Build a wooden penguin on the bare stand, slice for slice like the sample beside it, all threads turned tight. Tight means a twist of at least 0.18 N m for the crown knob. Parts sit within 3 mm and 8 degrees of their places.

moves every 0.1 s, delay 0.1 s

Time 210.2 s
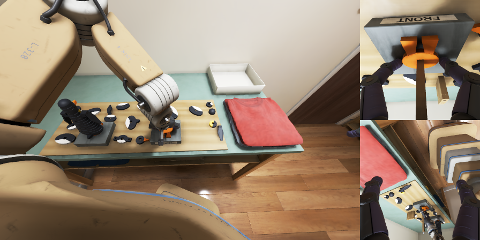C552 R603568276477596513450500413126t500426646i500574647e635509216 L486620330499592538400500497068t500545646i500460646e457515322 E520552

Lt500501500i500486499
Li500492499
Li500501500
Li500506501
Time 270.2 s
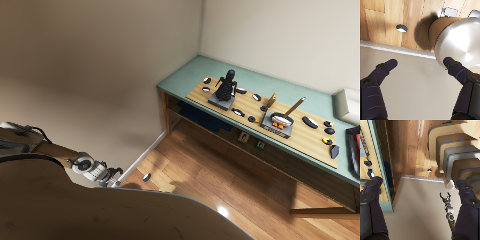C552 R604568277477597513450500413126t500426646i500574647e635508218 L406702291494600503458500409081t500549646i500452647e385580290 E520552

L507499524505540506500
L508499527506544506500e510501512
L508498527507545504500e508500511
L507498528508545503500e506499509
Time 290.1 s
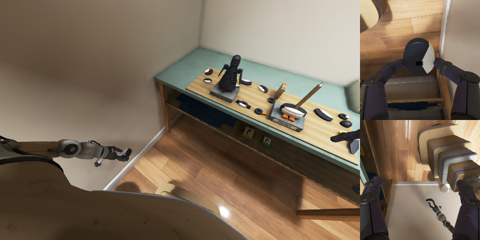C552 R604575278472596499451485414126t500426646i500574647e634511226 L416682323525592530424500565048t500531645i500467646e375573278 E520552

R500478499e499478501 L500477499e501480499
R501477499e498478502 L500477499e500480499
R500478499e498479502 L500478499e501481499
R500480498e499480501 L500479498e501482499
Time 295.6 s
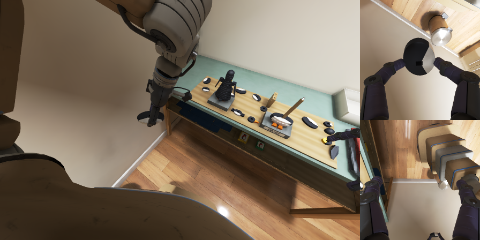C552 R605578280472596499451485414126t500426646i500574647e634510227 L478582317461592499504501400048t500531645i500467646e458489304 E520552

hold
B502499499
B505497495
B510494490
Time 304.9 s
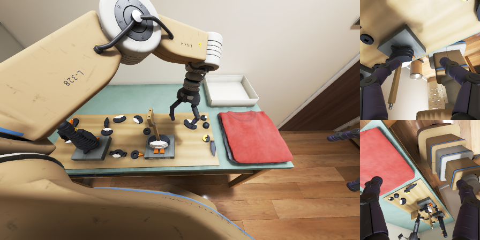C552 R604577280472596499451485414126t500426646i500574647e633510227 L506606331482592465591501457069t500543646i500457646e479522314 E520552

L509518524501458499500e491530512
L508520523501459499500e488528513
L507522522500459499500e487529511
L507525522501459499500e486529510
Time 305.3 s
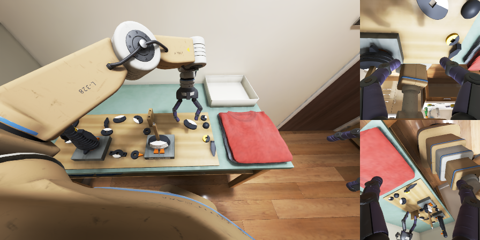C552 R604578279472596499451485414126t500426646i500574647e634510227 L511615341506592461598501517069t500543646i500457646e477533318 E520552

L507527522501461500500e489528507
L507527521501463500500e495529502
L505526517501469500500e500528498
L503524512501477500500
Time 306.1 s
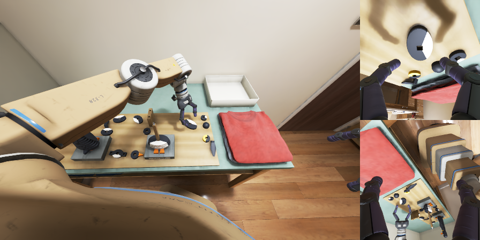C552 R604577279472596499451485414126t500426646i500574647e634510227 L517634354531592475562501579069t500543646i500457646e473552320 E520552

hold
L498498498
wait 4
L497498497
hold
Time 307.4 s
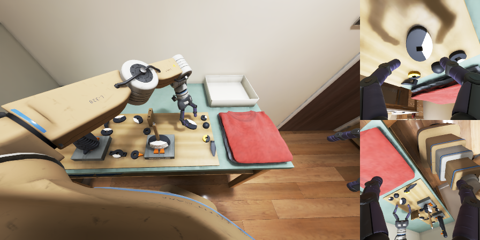C552 R604577279472596499451485414126t500426646i500574647e634510227 L517634354531592475562501579069t500543646i500457646e473553320 E520552

L496514497500498500500
L496516498
L497513498501499500500
L498510498
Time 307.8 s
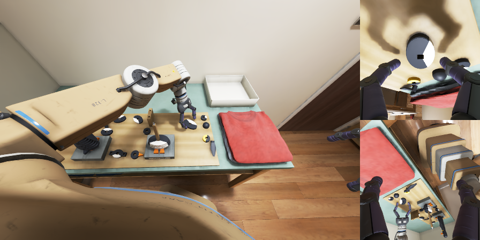C552 R604577279472596499451485414126t500426646i500574647e634510227 L516640354531592476560501580069t500543646i500457646e473556319 E520552

L499506498
L498503498
hold
hold
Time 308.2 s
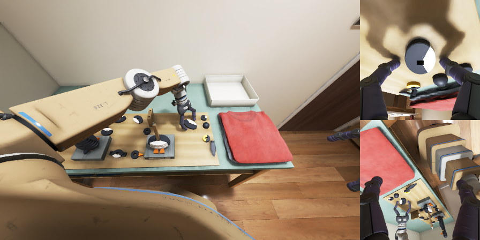C552 R604577279472596499451485414126t500426646i500574647e634510227 L516643354531592476560501580069t500543646i500457646e473558319 E520552

Lt500494500i500506500
Lt500488500i500512500
hold
Lt500490500i500512500
Lt500487498i500519497
Lt500474492i500537487
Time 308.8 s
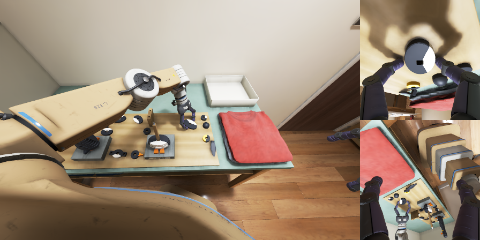C552 R604577280472596499451485414126t500426646i500574647e634510227 L516642354531592476560500580053t500534646i500464646e473558319 E520552

L498499497t500465486i500548477
L497490496i500546478
L497479493500502500500t500465486e502489501
L496469485500512500500e503481503
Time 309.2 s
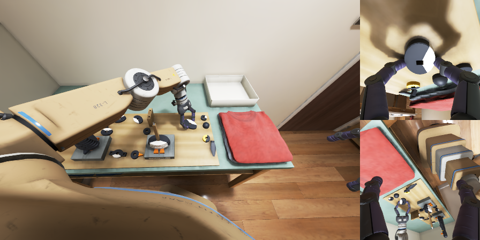C552 R604577279472596499451485414126t500426646i500574647e633510227 L516641354531592476560500580046t500531645i500469646e473557319 E520552

L495463476500522500500i500546479e497473507
L494462470500530500500e489466511
L493462466499535500500e490460508
L491464463499539501500e500459500
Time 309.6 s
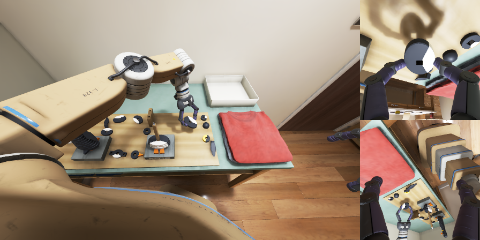C552 R604578279472596499451485414126t500426646i500574647e634510227 L516628347524592470580499560046t500531645i500469646e471547322 E520552

L491466464499540501500t500467487i500545479
L490467466499541501500
L488467469499541501500
L484467473499541500500
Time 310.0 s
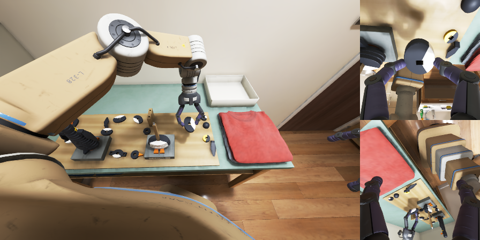C552 R605577279472596499451485414126t500426646i500574647e634510227 L513613333502592462600500507046t500531645i500468646e472530321 E520552

L481468476499541500500
L478467479499542501500e511465478
L475466482499542501500e507464477
L472467486499540501500e500463478
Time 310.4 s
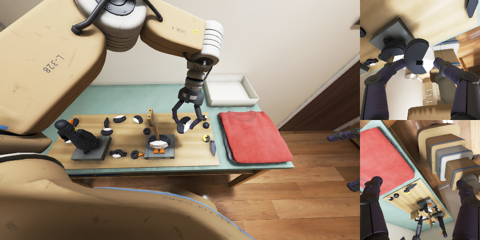C552 R604577279472596499451485414126t500426646i500574647e633510227 L506600323480593467586500449046t500531645i500468646e475514313 E520552

L468467490499539501500
L466468492499538501500
L464470493500536501500
L465476494500530501500
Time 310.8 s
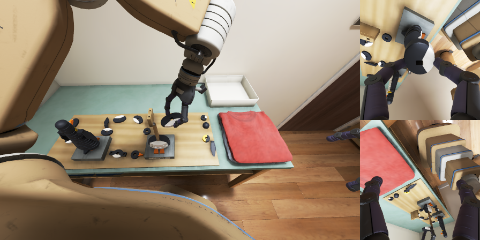C552 R604578280472596499451485414126t500426646i500574647e633510227 L494587319465592484544501410046t500531645i500468646e471497305 E520552

L467484495499525501500
L474500496499517501500
L482513497499511501500
L491517498
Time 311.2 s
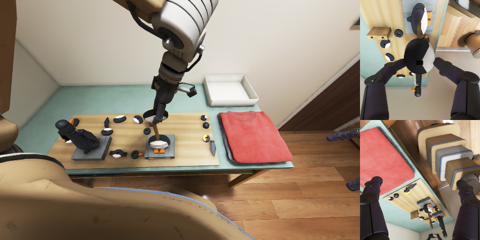C552 R605578280472596499451485414126t500426646i500574647e634510227 L481581318461592498508501400046t500531645i500468646e462487300 E520552

L496514499500501500500
L498508499
hold
hold
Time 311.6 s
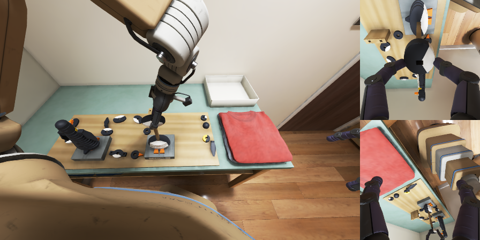C552 R605578280472596499451485414126t500426646i500574647e634510227 L479587318461592499504500400046t500531645i500468646e462489303 E520552

L498499499
hold
L498501499
L497504500
L497506500
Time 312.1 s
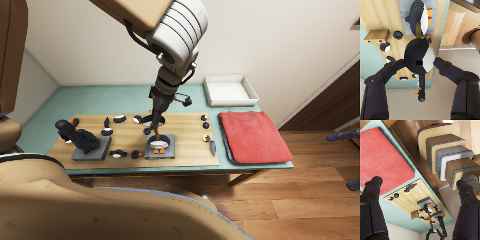C552 R605578280472596499451485414126t500426646i500574647e634510227 L479588318461592499504500400046t500531645i500468646e462489303 E520552

L498508499
L498510499
L498512499
L498517499
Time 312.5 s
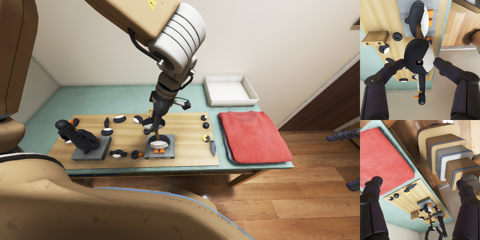C552 R605578280472596499451485414126t500426646i500574647e634510227 L478592318461592499504500400046t500531645i500468646e462491305 E520552

L499525499
L499534499
L499540499501500499500
L498541499e509535519
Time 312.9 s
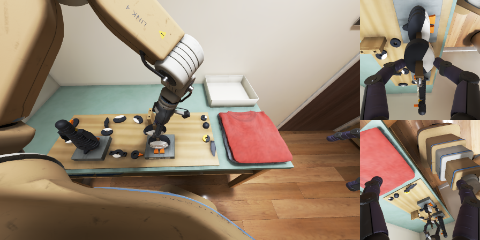C552 R605578280472596499451485414126t500426646i500574647e634510227 L478605318461592499504500400046t500531645i500468646e466498310 E520552

L499536499e506534518
L499527499e505526512
L499517499i500545480e503519508
L499510499e500514507
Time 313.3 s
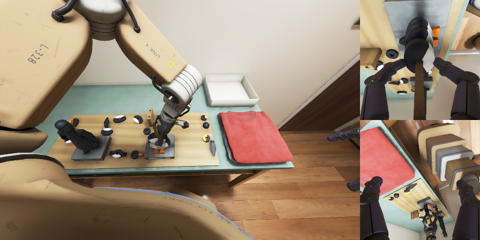C552 R604577280472596499451485414126t500426646i500574647e634510227 L478619318461592499504501400046t500531645i500468646e469511316 E520552

L499506499e499511506
L498503499
hold
Lt500468488
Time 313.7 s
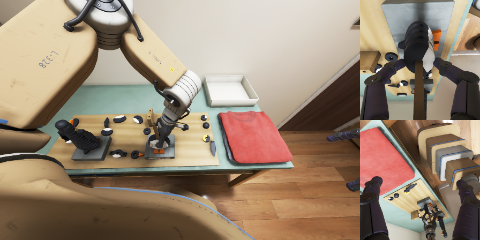C552 R605578280472596499451485414126t500426646i500574647e634510227 L478622318461592500504501400046t500531645i500468646e469516318 E520552

hold
hold
Li500544481
L499499500
L499500501t500469488
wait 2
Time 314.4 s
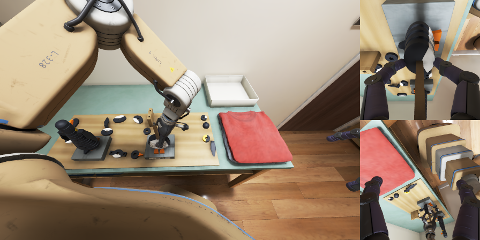C552 R604578280472596499451485414126t500426646i500574647e634510227 L478622318461592499504501400046t500531645i500468646e469516319 E520552

Lt500476492i500535488
Lt500491498i500513498
L499499500t500501500i500499500
Lt500503500i500497500
Lt500504500i500495500
Lt500509500i500491500
Lt500510500i500493500
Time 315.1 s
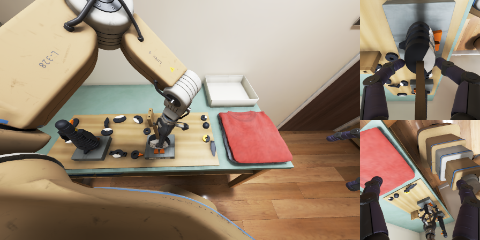C552 R604578280472596499451485414126t500426646i500574647e634510227 L479622318461592500504501400054t500535645i500464646e469516319 E520552

Lt500506500
hold
Lt500499501
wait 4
L500498499
L507494500
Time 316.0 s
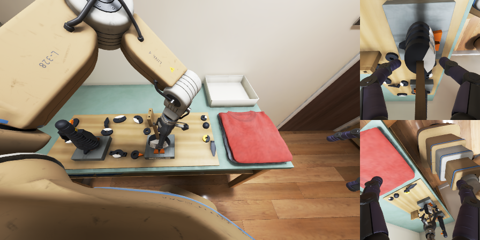C552 R605578280472596499451485414126t500426646i500574647e634510227 L479622318461592500504501400067t500542646i500459646e469516319 E520552

L515488502500498500500
L518477510500491500500
L517467520500483500500
L508462529500475500500
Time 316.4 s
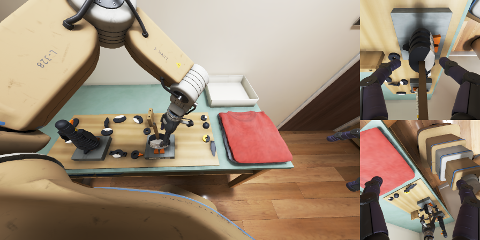C552 R605578280472596499451485414126t500426646i500574647e634510227 L484616320461592497509501400067t500542646i500459646e471514316 E520552

L498462536500469500500
L488471539500466500500
L480484538500465500500
L472503532500464500500
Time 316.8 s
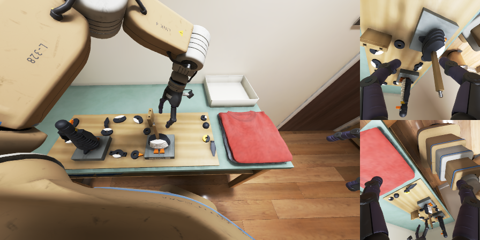C552 R604578280472596499451485414126t500426646i500574647e633510227 L485602334466592482549501413067t500542646i500459646e469511316 E520552

L466518525500463500500
L461525518500462500500
L458524512501461500500
L456519508501460500500
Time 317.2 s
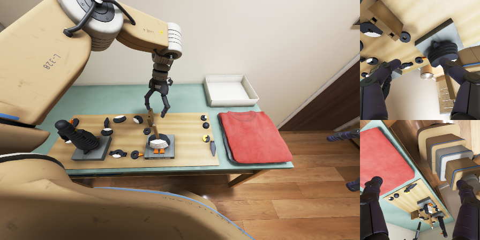C552 R604578279472596499451485414126t500426646i500574647e634510227 L472608345481592466588500452067t500542646i500459646e458520324 E520552

L454515505500459500500
L453511503500460500500
L453509502501460500500
L453508501500459500500
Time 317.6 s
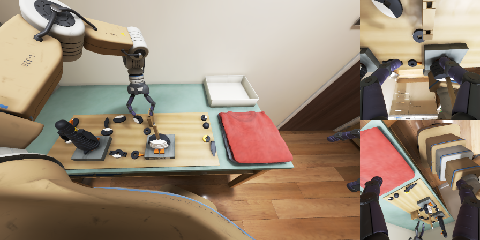C552 R605578279472596499451485414126t500426646i500574647e634511226 L454615348503592461600500510067t500542646i500459646e431526328 E520552

L454507500500459500500
L454506500500459500500
L455506500500459500500
L455506500500459500500
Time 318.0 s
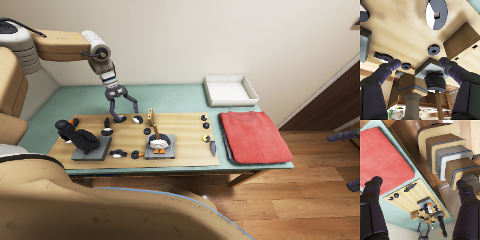C552 R605578279472596499451485414126t500426646i500574647e634511227 L435619349525592470576500565067t500542646i500459646e403532321 E520552

L455507499500458500500
L455507499501459500500
L456506500501459501500
L455506500500459501500
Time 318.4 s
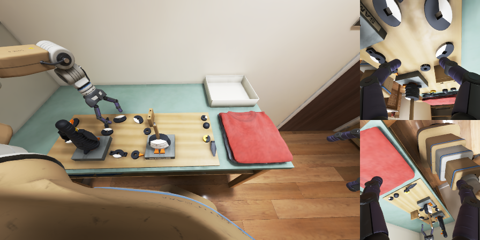C552 R605577280472596499451485414126t500426646i500574647e634510227 L417622350538592490525500597067t500542646i500459646e383538306 E520552

L456506500500460500500
L456507500501460500500
L454507500501459500500
L454507499500461501500
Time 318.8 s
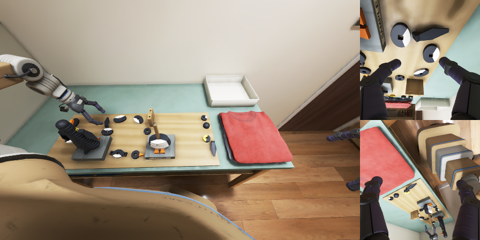C552 R605578280472596499451485414126t500426646i500574647e634510227 L397626351537592513465501594067t500542646i500459646e373542290 E520552

L453507500500461501500e492508477
L451507501500461500500e494509481
L451507501501462500500
L451508500501464501500
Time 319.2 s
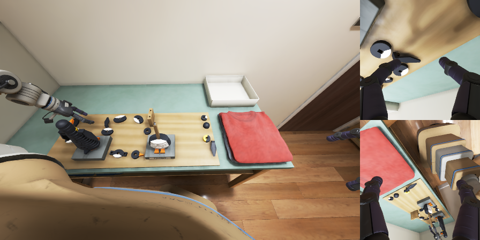C552 R605577280472596499451485414126t500426646i500574647e634510227 L377629352524592531420501560067t500542646i500459646e369546279 E520552

L453507501500468501500
L459506501500474501500
L466504501500480501500
L474502501500486501500
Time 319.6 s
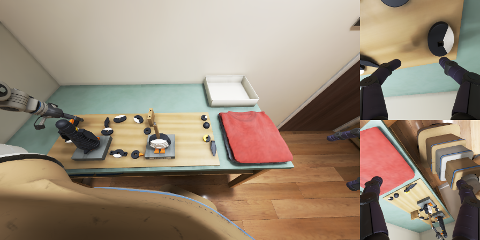C552 R605577280472596499451485414126t500426646i500574647e635510227 L356633353507592538401501517067t500542646i500459646e368546278 E520552

L483501500500490501500
L491500499
hold
hold
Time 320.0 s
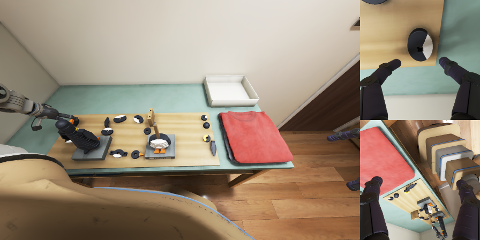C552 R605577280472596499451485414126t500426646i500574647e635510227 L347634353501592538400500501067t500542646i500459646e369546280 E520552

hold
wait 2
L503497499
hold
hold
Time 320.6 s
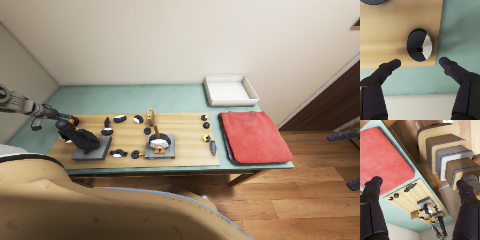C552 R605577280472596499451485414126t500426646i500574647e635510227 L348634353500592539400500501067t500542646i500459646e369546280 E520552

L501498499
hold
hold
L500503497501499500500
L500511496501499499500
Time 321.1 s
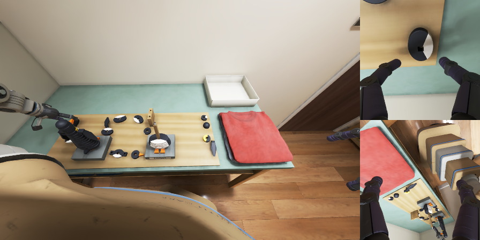C552 R605577280472596499451485414126t500426646i500574647e635510227 L348634353500592539400500501067t500542646i500459646e369546280 E520552

L500515497
L500514498
L500511498
L500507498
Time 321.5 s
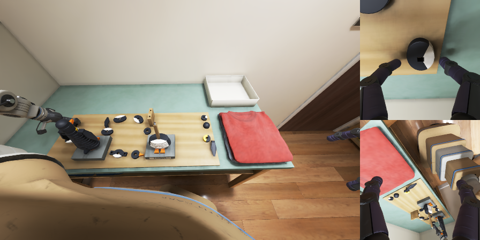C552 R605577280472596499451485414126t500426646i500574647e635510227 L348641352501592539400501500067t500542646i500459646e370546282 E520552

L501503498
hold
L501499499500499500500i500500501
Li500499501
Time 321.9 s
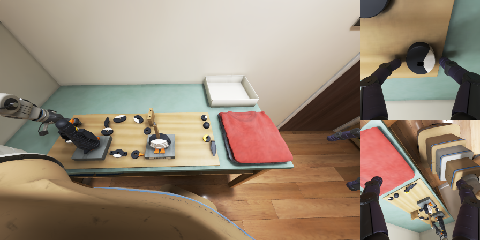C552 R605577280472596499451485414126t500426646i500574647e634510227 L348643352501592539400501500066t500542646i500459646e370546283 E520552

hold
Lt500498500i500502501
Lt500488500i500512501
Li500512500
Lt500496500i500505500
